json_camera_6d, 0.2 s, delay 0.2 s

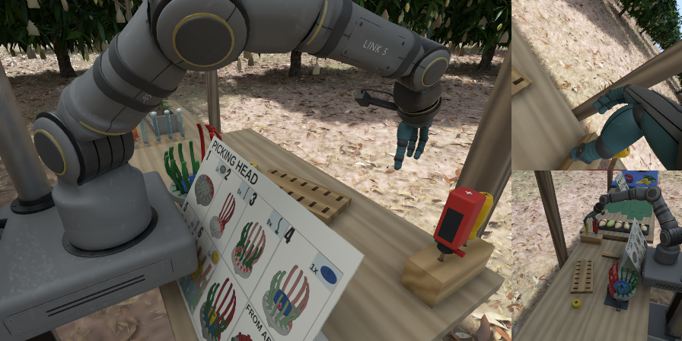R 302 -24 555, 1 89 45, 74 -31 60, 63, tips 13 2 105, 20 78 106, 6 77 105. Base. Camera 479, 0 -89 -46
{"arm": {"position": [0.302, -0.024, 0.555], "rotation": [-0.677, -0.328, 0.659, 0.736, -0.314, 0.599], "gripper": 0.063, "thumb": [0.013, 0.002, 0.105], "index": [0.020, 0.078, 0.106], "middle": [0.006, 0.077, 0.105]}, "base": [0.000, 0.000, 0.000]}

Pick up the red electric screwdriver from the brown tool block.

{"arm": {"position": [0.357, -0.004, 0.467], "rotation": [-0.494, -0.404, 0.770, 0.869, -0.237, 0.434], "gripper": 0.072, "thumb": [0.013, -0.003, 0.104], "index": [0.020, 0.081, 0.105], "middle": [0.006, 0.081, 0.105]}, "base": [0.000, 0.000, 0.000]}
